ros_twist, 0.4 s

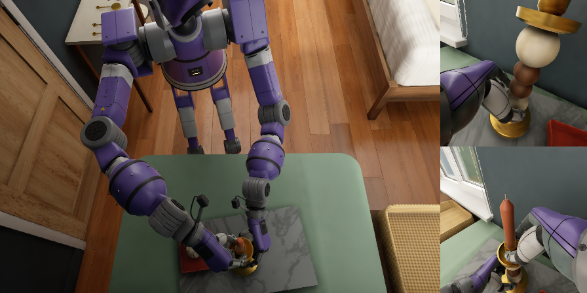R 694 17 1035, -11 56 -82, 98 19 0, 12, tips 15 28 124, 15 66 125, 7 43 73, -10 40 64. L 691 25 863, 34 -63 -70, -88 -47 -1, 29, tips 16 -17 124, 16 -76 126, 6 -45 63, -10 -43 55. Base. Camera 813 16 1828, -48 1 -88, 19 98 -9

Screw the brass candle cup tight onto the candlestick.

right_twist: {linear: {x: -0.005, y: 0.001, z: -0.003}, angular: {x: -0.01, y: 0.01, z: -0.98}}
right_gripper: {position: 0.000}
right_thumb: {thumb_x: 0.001, thumb_y: -0.003, thumb_z: 0.001}
right_index: {index_x: 0.000, index_y: 0.003, index_z: 0.000}
right_middle: {middle_x: 0.000, middle_y: 0.000, middle_z: -0.009}
right_ring: {ring_x: 0.000, ring_y: 0.000, ring_z: -0.009}
left_twist: {linear: {x: 0.000, y: 0.000, z: 0.000}, angular: {x: 0.00, y: 0.00, z: 0.00}}
left_gripper: {position: 0.014}
left_thumb: {thumb_x: 0.000, thumb_y: 0.000, thumb_z: 0.000}
left_index: {index_x: 0.000, index_y: 0.000, index_z: 0.000}
left_middle: {middle_x: 0.000, middle_y: 0.000, middle_z: 0.000}
left_ring: {ring_x: 0.000, ring_y: 0.000, ring_z: 0.000}
cmd_vel: {linear: {x: 0.000, y: 0.000}, angular: {z: 0.000}}
